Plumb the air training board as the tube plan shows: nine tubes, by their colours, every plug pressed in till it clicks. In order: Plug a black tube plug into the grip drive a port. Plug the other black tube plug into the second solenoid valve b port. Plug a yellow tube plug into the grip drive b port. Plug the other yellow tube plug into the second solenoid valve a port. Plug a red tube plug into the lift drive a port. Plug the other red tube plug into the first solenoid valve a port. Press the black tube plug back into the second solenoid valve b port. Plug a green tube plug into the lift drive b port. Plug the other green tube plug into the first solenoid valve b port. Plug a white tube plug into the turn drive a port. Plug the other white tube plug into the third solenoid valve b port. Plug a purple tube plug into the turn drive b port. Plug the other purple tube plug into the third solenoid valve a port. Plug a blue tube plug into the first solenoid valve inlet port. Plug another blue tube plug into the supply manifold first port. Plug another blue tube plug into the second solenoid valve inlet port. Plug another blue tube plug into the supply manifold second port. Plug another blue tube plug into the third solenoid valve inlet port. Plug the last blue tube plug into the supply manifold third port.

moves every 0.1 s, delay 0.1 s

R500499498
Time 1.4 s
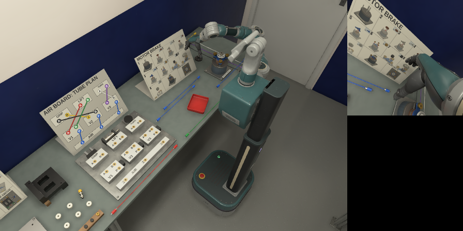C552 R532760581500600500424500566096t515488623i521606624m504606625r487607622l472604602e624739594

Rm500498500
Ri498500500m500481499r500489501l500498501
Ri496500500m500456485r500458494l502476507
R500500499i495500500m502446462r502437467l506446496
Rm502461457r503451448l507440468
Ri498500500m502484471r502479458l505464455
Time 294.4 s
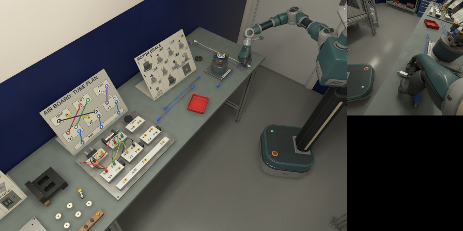C552 R637818617533591476440500420017t517524607i517569607m506544574r490540567l479539560e708747665

R501505499
Rt499500500
hold
hold
Rt499505501i500496501
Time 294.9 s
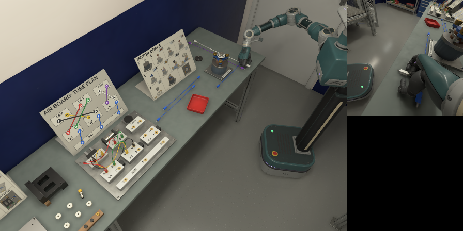C552 R637820617533591476440500420017t518524606i517569607m506544574r490540567l479539560e707748665

hold
Ri500496500
Ri501495500
Ri501495500
Rt499502500i500495500
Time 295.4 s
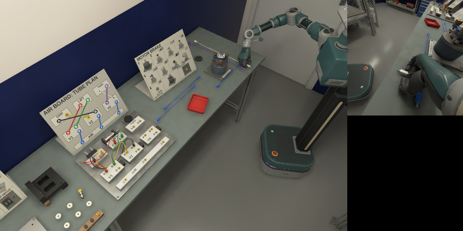C552 R637820617533591476440500420010t518528606i518564608m506544574r490540567l479539560e707748665

Rt499503500i500495500
Rt499504500i500495500
Rt499504500i500496500
Rt499501499i500499499r500500499
Rt500507497i501494496m500500498r500500497l500501498
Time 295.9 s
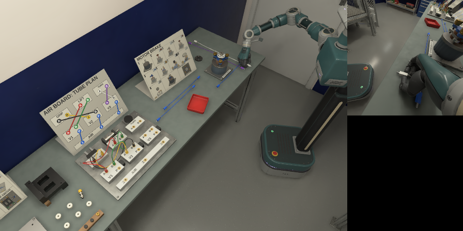C552 R637820617533591476440500420004t518532606i518558608m506544574r490540567l479539560e707748665

Rt501512494i502489493m500500497l501500497
Rt501514494i502487493m500500497r500500497l501501497
Ri503486493m500500497r500500497l501501497
Rt501514493m500500497r500500497
R501500499m500500497r500500497l500500498
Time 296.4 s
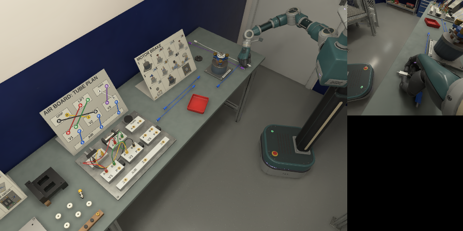C552 R637821617533591476440500420001t518534606i521557607m506544571r490540563l479540556e707748665

R501498500m500500497r500500497l500500498
R501495500
R501492499m500500497r500501497l500501498
R501489498t501509495i502490495m500500497l500501498
R501487498t500505497i501494497m500500497
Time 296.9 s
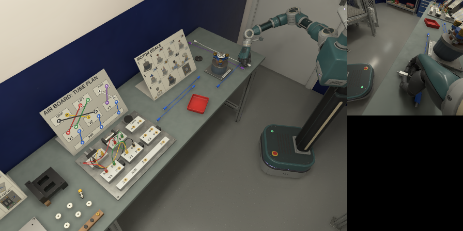C552 R637819617533591476440500420001t518534606i519556607m507544566r490540558l479540553e708748665

R501484499m500501498r500501499l500501499
R502479499
R503472498r499501499e507487503
R504463496500500501500
R505454495
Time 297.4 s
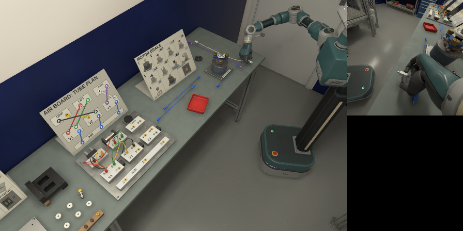C552 R637810617533591476440500420002t518534606i518557608m507545563r490542556l478542551e710744666

R506448495502500502500
R507444494504500505500t501506497i502493496r500501500
R508444493505500508500t501507496i502491495
R509444492507499510500t501509495i502490494
R509444492508499511500t501510494i502489493
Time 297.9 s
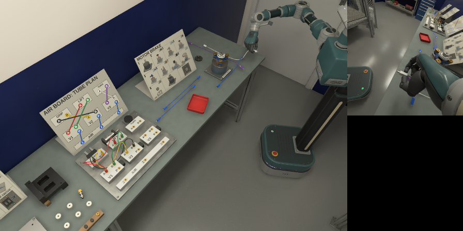C552 R640783614526595480440500420002t518534606i519557608m507545563r490542556l478542551e718737668

R509445492508499511500t501512494i502487492
R509445493508499512500t501513492i499486490
R509445493508499512500e507487500
R510445492509500512500
R510445491509500512500t502513493
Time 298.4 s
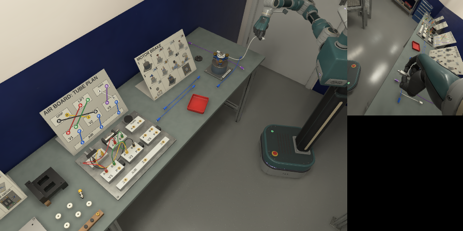C552 R643755612505600495442499419001t518535606i520556608m507545563r490543556l478542551e723732668

R509445492508499512500t501511494i501487491r500501499
R509445492508499512500t502513493i502486490
R509446492509499512500
R510446492509499512500t502511494i502487491
R510446492509499512500t501513493i503486491e491478495
